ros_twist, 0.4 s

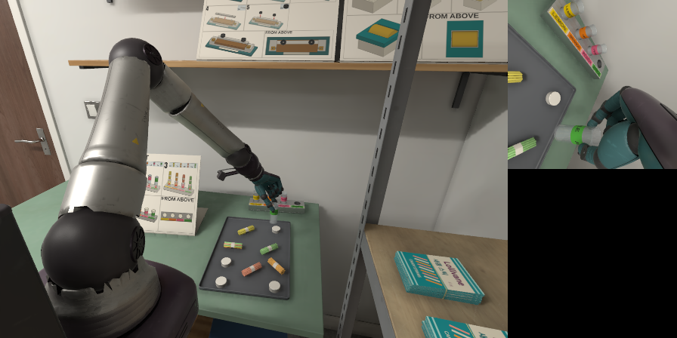R 590 -162 147, -22 -48 -85, 97 -14 -17, 12, tips 15 27 125, 15 64 126, 7 43 67, -10 41 60, -22 41 54. Base. Camera -158 -270 612, 89 21 -40, 23 -97 1

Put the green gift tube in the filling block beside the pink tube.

twist: {linear: {x: 0.282, y: -0.074, z: 0.024}, angular: {x: 0.02, y: -0.13, z: 0.63}}
gripper: {position: 0.000}
thumb: {thumb_x: 0.000, thumb_y: 0.000, thumb_z: 0.000}
index: {index_x: 0.000, index_y: 0.000, index_z: 0.000}
middle: {middle_x: 0.000, middle_y: 0.000, middle_z: 0.000}
ring: {ring_x: 0.000, ring_y: 0.000, ring_z: 0.000}
little: {little_x: 0.000, little_y: 0.000, little_z: 0.000}
cmd_vel: {linear: {x: 0.000, y: 0.000}, angular: {z: 0.000}}
